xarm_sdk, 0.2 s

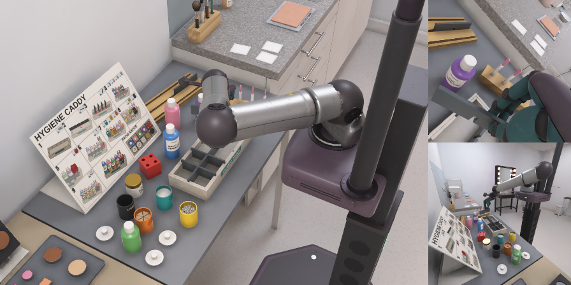R 478 -108 171, 1 -3 -100, 30 -95 3, 1, tips 15 39 125, 24 54 126, 6 55 125, -10 43 56, -22 42 51. Base. Camera -170 1067 1357, 35 -61 -71, -87 -49 0
arm.set_servo_cartesian([478.2, -108.3, 170.7, 178.5, 0.0, 17.7])
arm.set_gripper_position(9)
arm.move_thumb(14.5, 38.7, 124.5)
arm.move_index(23.7, 54.4, 126.0)
arm.move_middle(6.1, 55.3, 125.4)
arm.move_ring(-10.0, 43.3, 55.6)
arm.move_little(-21.8, 41.7, 51.0)
base.move(0.0, 0.0, 0.0)

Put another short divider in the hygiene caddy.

arm.set_servo_cartesian([442.0, -71.7, 139.6, 178.4, 0.0, 6.1])
arm.set_gripper_position(0)
arm.move_thumb(16.1, 54.4, 118.9)
arm.move_index(22.3, 46.5, 122.8)
arm.move_middle(5.4, 48.6, 122.4)
arm.move_ring(-10.2, 43.6, 55.4)
arm.move_little(-21.4, 41.7, 50.9)
base.move(-0.1, -0.1, 0.0)
